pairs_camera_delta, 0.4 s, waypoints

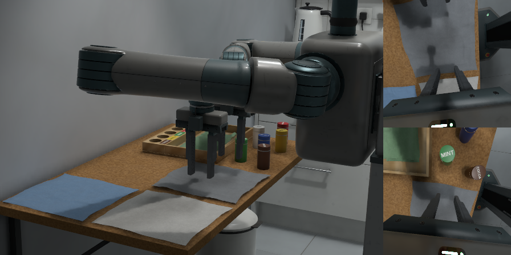R 112 73 1847, -2 97 26, 89 13 -44, 45. L 24 116 1685, -1 97 26, 89 13 -44, 45. Base. Camera 1365, 1 -97 -26

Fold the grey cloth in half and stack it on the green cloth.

R: position x=+0 y=+48 z=+11 rotation rx=-0.1 ry=+0.0 rz=-0.1 | L: position x=+0 y=+48 z=+10 rotation rx=+0.1 ry=+0.0 rz=+0.0 | base forward=+0 left=+0 turn_left=+0.0
